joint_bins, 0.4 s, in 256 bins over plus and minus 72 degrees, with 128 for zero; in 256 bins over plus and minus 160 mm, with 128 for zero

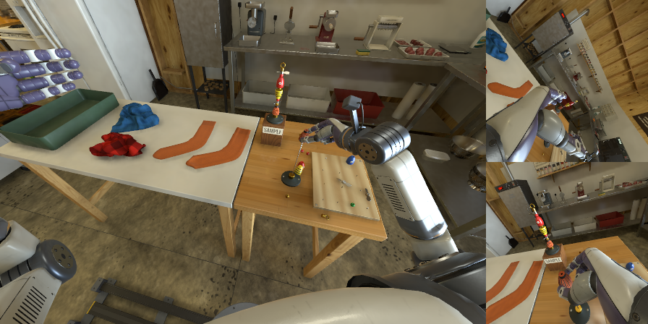R joints 0 45 19 134 40 -76 83, 507 -341 1028, 54 54 -64, 70 -71 0, 13, tips 15 27 124, 15 65 125, 7 45 64, -10 42 58, -21 41 53. L joints 48 21 17 119 83 -92 93, 479 182 1299, -4 -100 7, -98 6 20, 96, tips 15 12 123, 21 -106 124, 4 -106 125, -13 -107 122, -28 -104 102. Torso joints 675. Camera 127 -22 1386, 66 -19 -73, -27 -96 0

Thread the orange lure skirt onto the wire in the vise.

124 125 128 127 126 133 126 0 128 128 128 128 128 128 128 128 128 128 128 128 128 128 128 128 128 128 128 128 128 128 255 128 128 128 128 128 128 128 128 128 128 128 128 128 128 128 128
